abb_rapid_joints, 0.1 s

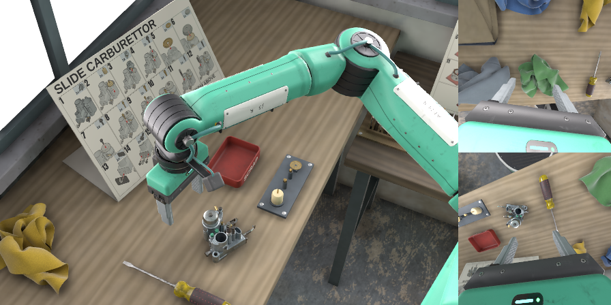R joints 106 16 -89 87 -75 96 -110, 583 5 203, 0 0 -100, -3 100 0, 76. L joints 120 61 -106 94 108 -97 31, 580 399 220, 1 -7 -100, -3 -100 7, 80. Torso joints 503. Base. Camera 139 433 1053, 40 -51 -76, -79 -61 -1
T_ROB_R: MoveAbsJ [105.6,15.7,-88.8,86.7,-75.4,96.3,-109.6], vmax, fine, tool0;
T_ROB_R: g_MoveTo 75.8;
T_ROB_L: MoveAbsJ [120.3,61.1,-106.2,94.2,108.0,-96.6,30.8], vmax, fine, tool0;
T_ROB_L: g_MoveTo 80.1;
Set_torso [503.5];
Set_base [0.0,0.0,0.0];

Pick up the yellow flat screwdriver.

T_ROB_R: MoveAbsJ [104.4,13.9,-88.8,90.7,-76.3,94.2,-107.7], vmax, fine, tool0;
T_ROB_R: g_MoveTo 60.4;
T_ROB_L: MoveAbsJ [120.4,62.6,-102.5,95.2,114.0,-95.3,28.7], vmax, fine, tool0;
T_ROB_L: g_MoveTo 63.7;
Set_base [-0.1,0.2,0.0];
